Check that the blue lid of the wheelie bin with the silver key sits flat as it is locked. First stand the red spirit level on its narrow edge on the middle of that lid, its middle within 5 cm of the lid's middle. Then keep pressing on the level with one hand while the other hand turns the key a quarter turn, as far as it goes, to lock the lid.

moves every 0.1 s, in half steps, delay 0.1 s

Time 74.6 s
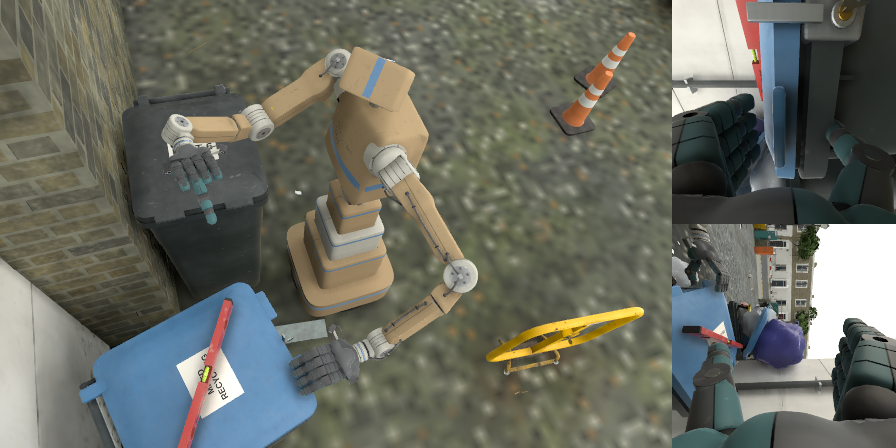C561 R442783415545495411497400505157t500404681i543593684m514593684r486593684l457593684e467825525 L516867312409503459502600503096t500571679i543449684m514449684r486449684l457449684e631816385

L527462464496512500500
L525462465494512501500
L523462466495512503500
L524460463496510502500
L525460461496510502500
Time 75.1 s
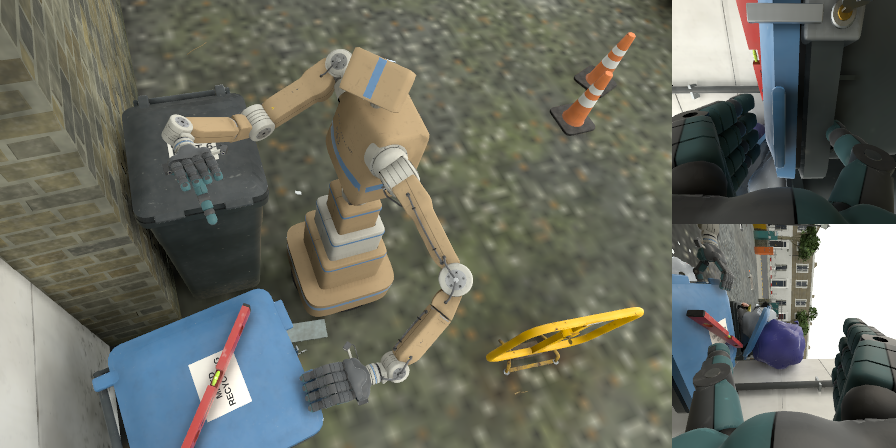C561 R442783415545495411498400505157t500404681i543593684m514593684r486593684l457593684e467825525 L522867301405503470503600502097t500571679i543449684m514449684r486449684l457449684e628820383

L522460464495510503500
L518462473496508500500
L511462486496504500500
hold
hold
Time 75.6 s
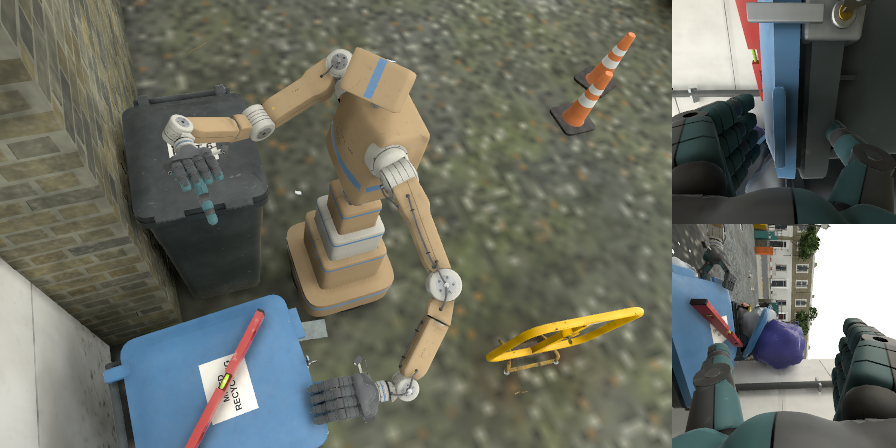C561 R442783415545495411498400505157t500404681i543593684m514593684r486593684l457593684e467825525 L527868294403504478504600502097t500571679i543449684m514449684r486449684l457449684e620827381

hold
hold
hold
hold
hold
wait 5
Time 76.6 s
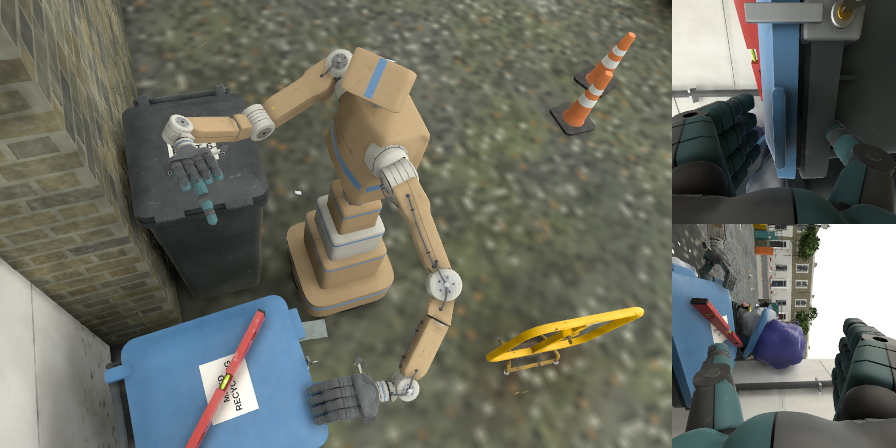C561 R442783415545495411498400505157t500404681i543593684m514593684r486593684l457593684e467825525 L527868294403505478505600502096t500571679i543449684m514449684r486449684l457449684e620827381

hold
hold
L496458506
hold
hold
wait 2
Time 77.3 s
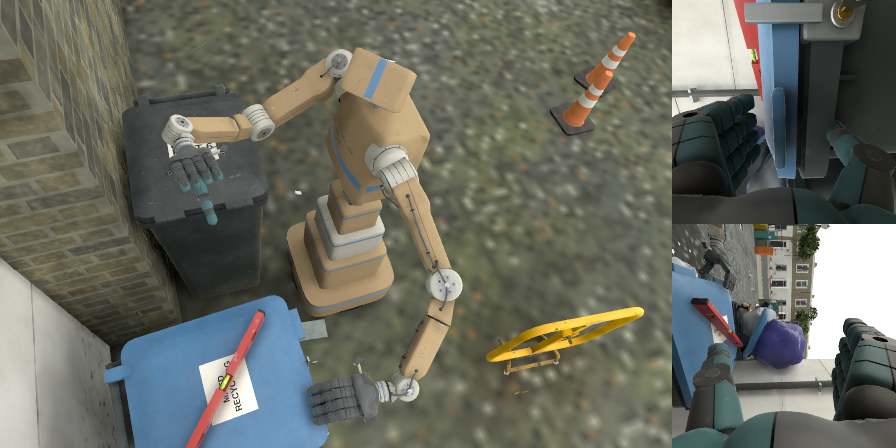C561 R442783415545495411498400505157t500404681i543593684m514593684r486593684l457593684e467825526 L527868294403505477504600501097t500571679i543449684m514449684r486449684l457449684e620826381

L500460509497502504500
hold
hold
hold
hold
hold
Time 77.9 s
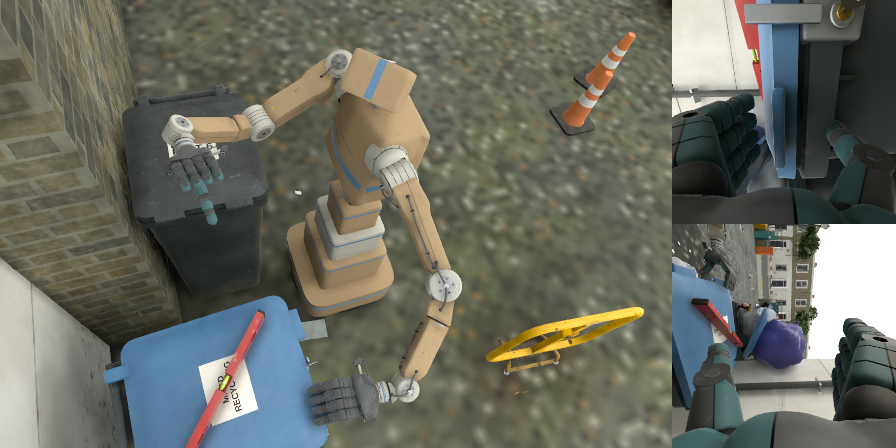C561 R442783415545495411498400505157t500404681i543593684m514593684r486593684l457593684e467826526 L527867293403504478504600501097t500571679i543449684m514449684r486449684l457449684e620827381

hold
hold
hold
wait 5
L497462513
hold
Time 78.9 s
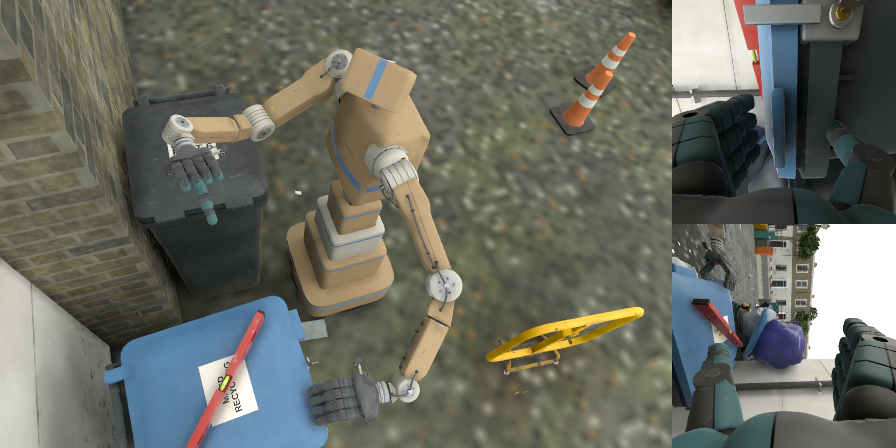C561 R442783415545495411498400505157t500404681i543593684m514593684r486593684l457593684e467825526 L527867293403504478504600500097t500571679i543449684m514449684r486449684l457449684e620826381

R504494509
hold
hold
hold
hold
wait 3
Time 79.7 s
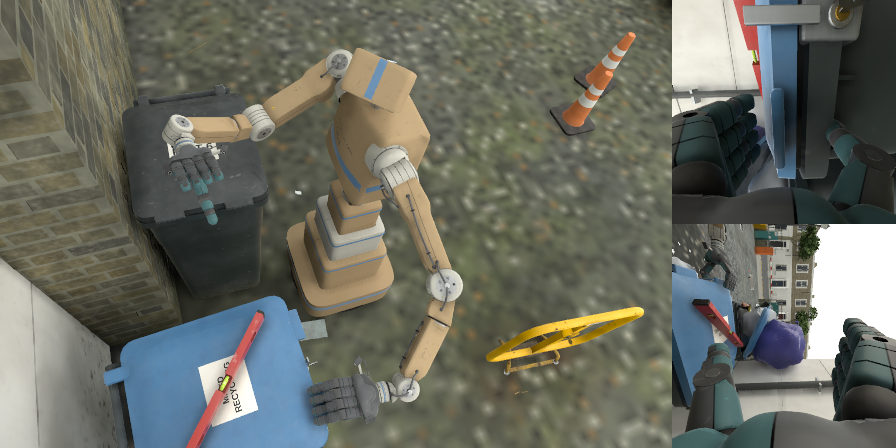C561 R442783415545495411498400505157t500404681i543593684m514593684r486593684l457593684e467826526 L527867293403504478504600500096t500571679i543449684m514449684r486449684l457449684e620826381

hold
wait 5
L499468512t500461498
L502472513t500470499i500496500m500496500r500496500l500496500
L505480515t500487502i500487500m500487500r500487500l500487500
L508490516t500501502i500482500m500482500r500482500l500482500
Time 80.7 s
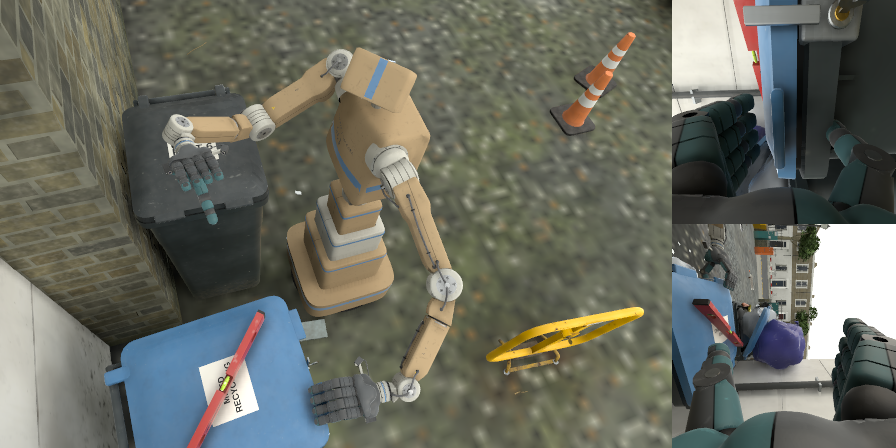C561 R442783415545495411498400505157t500404681i543593684m514593684r486593684l457593684e467825526 L528867294403504478504600500099t500572679i543447684m514447684r486447684l457447684e620826381

L508498516t500501502i500485500m500485500r500485500l500485500
L506510513
L504518507t500493503
L500520504t500490504
L510526506t500490503
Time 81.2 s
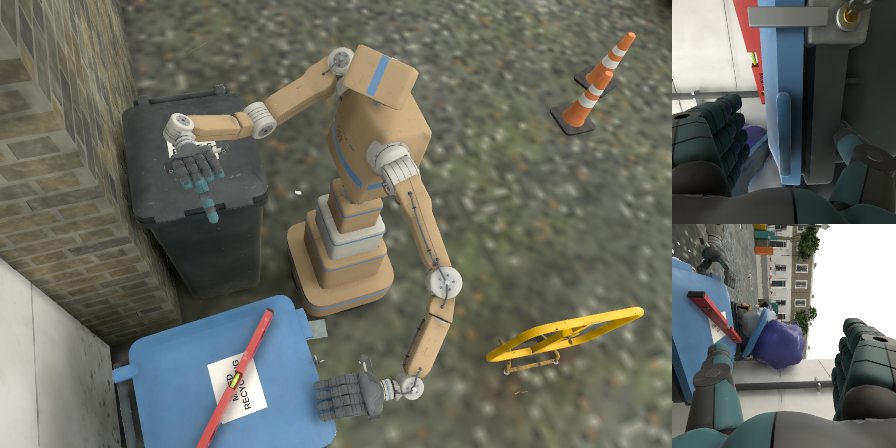C561 R442783416545494411498400505157t500404681i543593684m514593684r486593684l457593684e467824525 L531869296402504479504600500122t500579679i543431684m514431684r486431684l457431684e619829382

L513526507t500491503
L514522506
L514518506t500496501
Lt500499500
R503494505 Lt500503499
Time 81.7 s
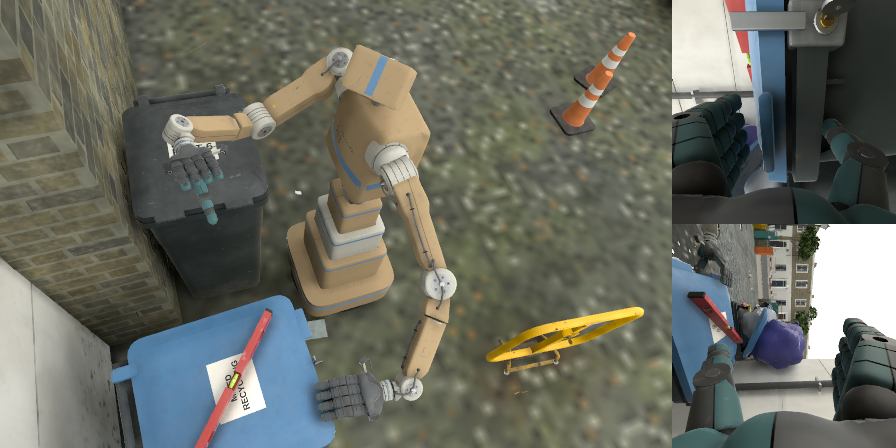C561 R442783415545495411497400505157t500404681i543593684m514593684r486593684l457593684e467824525 L532874296402503479503600500113t500569682i543430684m514430684r486430684l457430684e617833383

hold
L505498506t500504499
R503496505 Lt500503499
Lt500502499
L504494507
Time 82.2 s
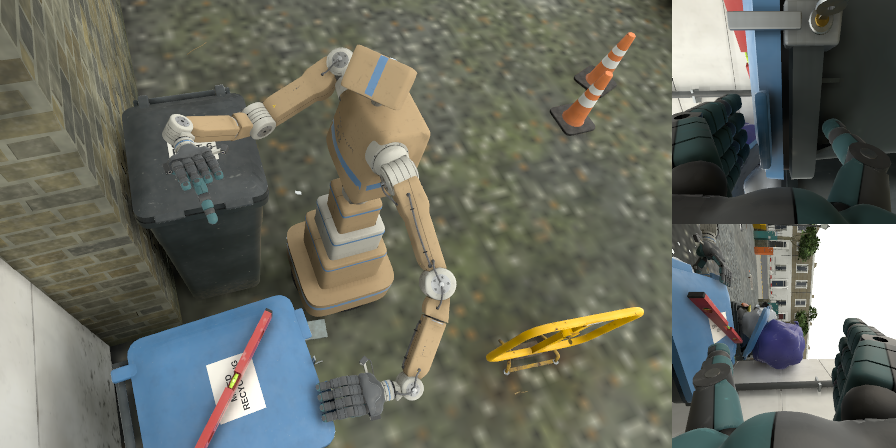C561 R442783415545495411498400505157t500404681i543593684m514593684r486593684l457593684e467824525 L532875296402503478503600500117t500573681i543430684m514430684r486430684l457430684e617834383

L510494511
L521494516
L538494523
L552494532
L558494536
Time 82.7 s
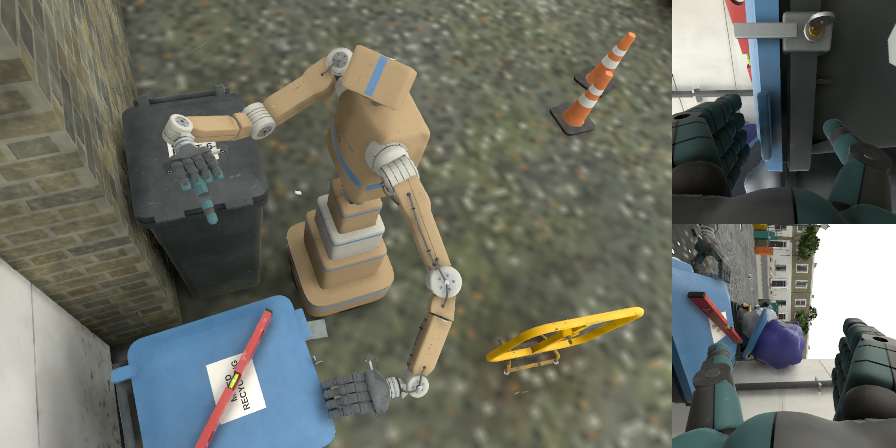C561 R442783415545495411498400505157t500404681i543593684m514593684r486593684l457593684e467824525 L538875299403503478503600500117t500573681i543430684m514430684r486430684l457430684e621832384

L561494537
L558494536
L553494534
L539494525
L526494516
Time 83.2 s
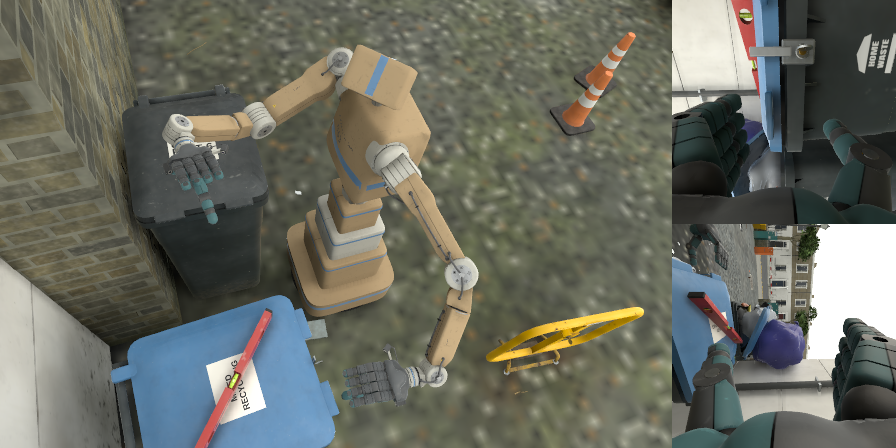C561 R442783416545495411498400505157t500404681i543593684m514593684r486593684l457593684e467824525 L554875307403503478503600500117t500573681i543430684m514430684r486430684l457430684e633825389

L512494510
L504494507
L501494506500500500500
hold
hold
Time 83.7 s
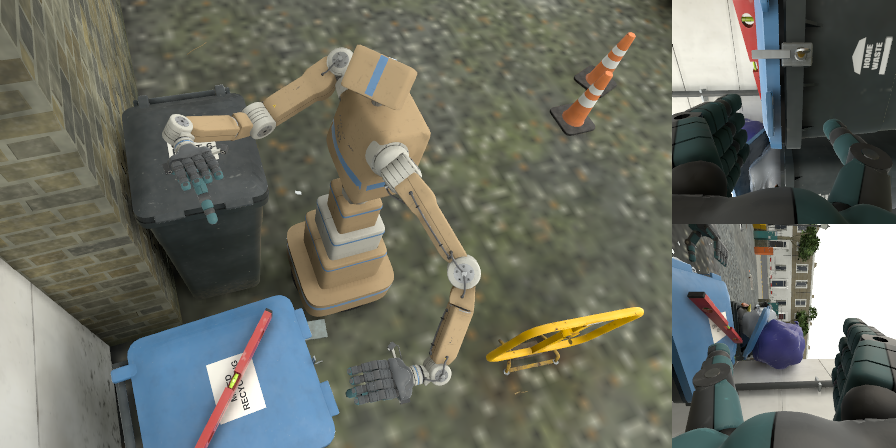C561 R442783415545495411498400505157t500404681i543593684m514593684r486593684l457593684e467824525 L556875308403503478503600500117t500573681i543430684m514430684r486430684l457430684e635824389

hold
hold
hold
hold
hold
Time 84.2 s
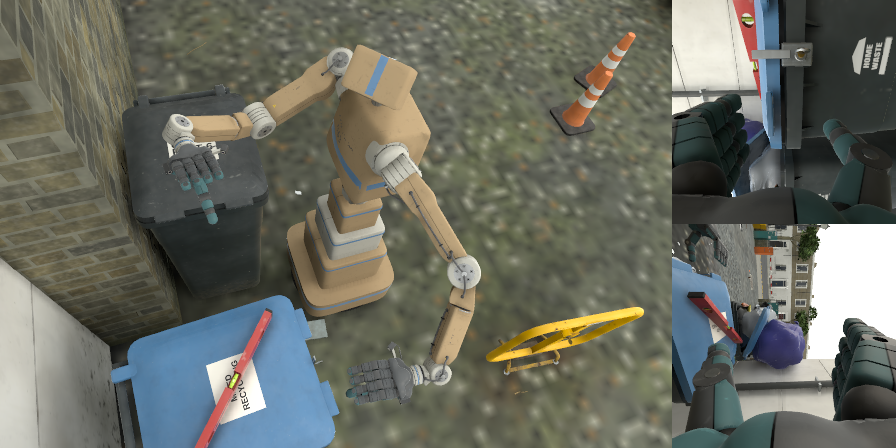C561 R442783415545495411498400505157t500404681i543593684m514593684r486593684l457593684e467824525 L556875308403503478503600500117t500573681i543430684m514430684r486430684l457430684e635824389

hold
hold
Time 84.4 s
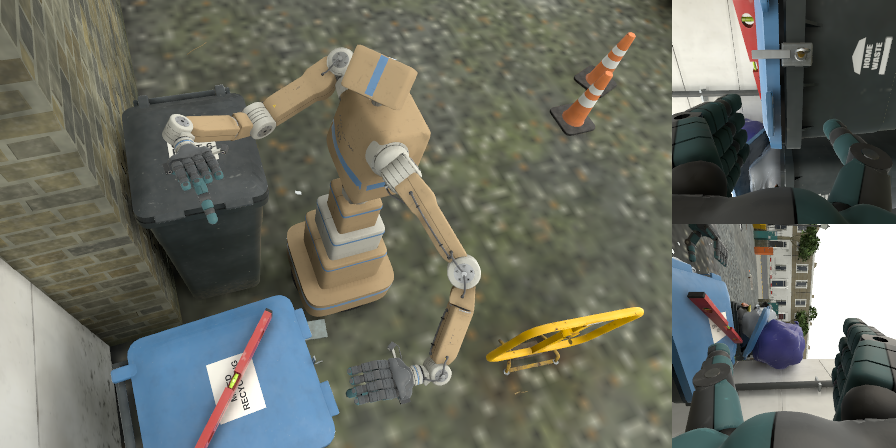C561 R442783415545495411498400505157t500404681i543593684m514593684r486593684l457593684e467824525 L556875308403503478503600500117t500573681i543430684m514430684r486430684l457430684e635824389

hold
hold
hold
hold
hold
hold
hold
hold
hold
hold
hold
hold
hold
hold
hold
hold
L502494504
hold
hold
L500494504
done
